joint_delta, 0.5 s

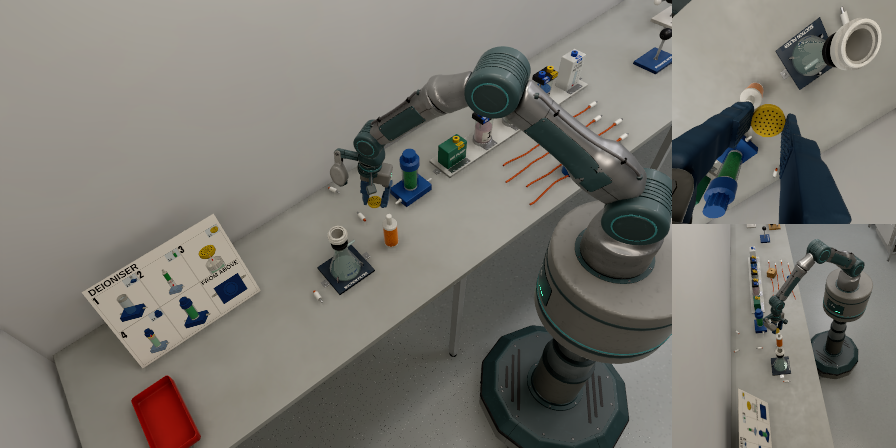R joints 14 46 88 2 38 78, 664 -155 233, 13 -1 -99, 99 -7 14, 38. Torso joints 338. Base. Camera 389 756 1358, 25 -57 -79, -97 -21 -15

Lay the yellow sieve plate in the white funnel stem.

R429561333482605605496 B500500500
